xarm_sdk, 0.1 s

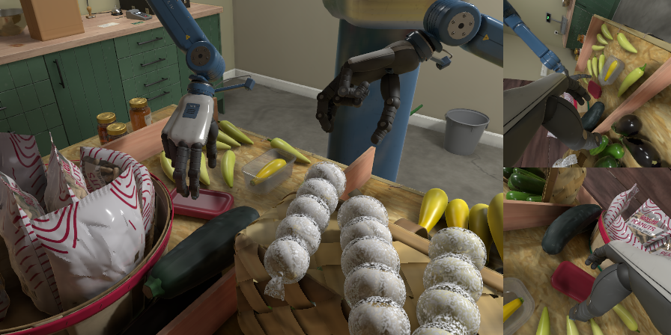R 469 -497 935, 0 -1 -100, 98 -18 0, 116, tips 21 -3 177, 33 135 178, 9 135 178, -14 57 94, -30 55 84. L 483 -150 1084, 51 -27 -81, 47 88 0, 88, tips 21 -12 177, 34 -121 178, 9 -121 178, -14 -57 94, -30 -55 85. Camera 1270 -272 1467, -84 -11 -53, -11 99 -2
right.set_servo_cartesian([468.8, -496.6, 935.5, 179.8, 0.4, 79.7])
right.set_gripper_position(724)
right.move_thumb(21.5, -2.6, 177.1)
right.move_index(33.3, 134.9, 178.2)
right.move_middle(9.2, 134.8, 177.9)
right.move_ring(-14.2, 57.3, 93.8)
right.move_little(-30.1, 55.3, 84.4)
left.set_servo_cartesian([483.5, -150.3, 1084.5, 179.7, 35.5, 151.8])
left.set_gripper_position(549)
left.move_thumb(20.8, -11.6, 176.5)
left.move_index(33.9, -120.8, 177.8)
left.move_middle(9.2, -120.9, 177.6)
left.move_ring(-14.1, -57.2, 94.1)
left.move_little(-30.2, -55.4, 84.8)

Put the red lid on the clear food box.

right.set_servo_cartesian([478.2, -497.8, 917.1, 179.7, 0.4, 79.7])
right.set_gripper_position(697)
right.move_thumb(21.4, -0.2, 177.0)
right.move_index(33.4, 132.1, 178.2)
right.move_middle(9.2, 133.4, 177.9)
right.move_ring(-14.3, 57.7, 93.1)
right.move_little(-30.0, 55.2, 84.7)
left.set_servo_cartesian([483.8, -150.4, 1084.3, 179.7, 35.5, 151.8])
left.move_thumb(20.9, -12.1, 176.5)
left.move_index(33.9, -120.7, 177.8)
left.move_middle(9.2, -120.5, 177.7)
left.move_ring(-14.1, -57.1, 93.5)
left.move_little(-29.8, -55.5, 85.0)
